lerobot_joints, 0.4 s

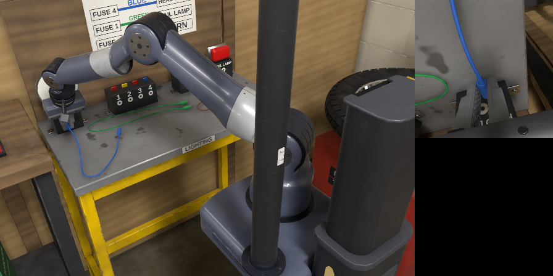R joints -31 63 45 -15 52 39, 679 323 905, 39 0 -92, 0 100 0, 12. Torso joints 499. Base. Camera -443 515 1541, 70 -44 -56, -55 -83 -4
{"j1.pos": -31.2, "j2.pos": 63.1, "j3.pos": 45.3, "j4.pos": -14.8, "j5.pos": 52.4, "j6.pos": 38.5, "grip.pos": 11, "t1.pos": 498.9, "forward.pos": 0.0, "left.pos": 0.0, "turn_left.pos": 0.0}

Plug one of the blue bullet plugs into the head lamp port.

{"j1.pos": -29.3, "j2.pos": 64.7, "j3.pos": 42.1, "j4.pos": -13.6, "j5.pos": 53.4, "j6.pos": 35.7, "grip.pos": 0, "t1.pos": 498.9, "forward.pos": 0.1, "left.pos": 0.0, "turn_left.pos": 0.0}
